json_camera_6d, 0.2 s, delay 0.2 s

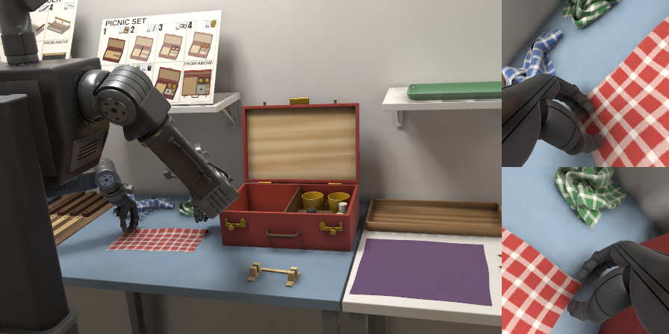R -149 152 1642, -2 100 0, 31 1 95, 30, tips 12 18 104, 20 60 105, 5 61 105, -8 34 56, -18 33 50. L -371 184 1687, 2 100 9, -32 9 -94, 30, tips 12 -18 105, 20 -60 106, 5 -60 105, -8 -34 55, -18 -33 50. Base. Camera 1468, -8 -95 -29
{"right": {"position": [-0.149, 0.152, 1.642], "rotation": [-0.950, -0.018, 0.313, 0.313, 0.008, 0.950], "gripper": 0.030, "thumb": [0.012, 0.018, 0.104], "index": [0.020, 0.060, 0.105], "middle": [0.005, 0.061, 0.105], "ring": [-0.008, 0.034, 0.056], "little": [-0.018, 0.033, 0.050]}, "left": {"position": [-0.371, 0.184, 1.687], "rotation": [0.948, 0.014, -0.319, -0.319, 0.093, -0.943], "gripper": 0.030, "thumb": [0.012, -0.018, 0.105], "index": [0.020, -0.060, 0.106], "middle": [0.005, -0.060, 0.105], "ring": [-0.008, -0.034, 0.055], "little": [-0.018, -0.033, 0.050]}, "base": [0.000, 0.000, 0.000]}

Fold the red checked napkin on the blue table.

{"right": {"position": [-0.149, 0.152, 1.643], "rotation": [-0.949, -0.018, 0.313, 0.313, 0.008, 0.950], "gripper": 0.030, "thumb": [0.012, 0.018, 0.104], "index": [0.020, 0.060, 0.105], "middle": [0.005, 0.060, 0.105], "ring": [-0.008, 0.034, 0.056], "little": [-0.018, 0.033, 0.050]}, "left": {"position": [-0.369, 0.199, 1.687], "rotation": [0.948, 0.014, -0.319, -0.318, 0.101, -0.943], "gripper": 0.030, "thumb": [0.013, -0.018, 0.104], "index": [0.020, -0.060, 0.105], "middle": [0.005, -0.060, 0.105], "ring": [-0.008, -0.034, 0.055], "little": [-0.017, -0.033, 0.049]}, "base": [0.000, 0.000, 0.000]}
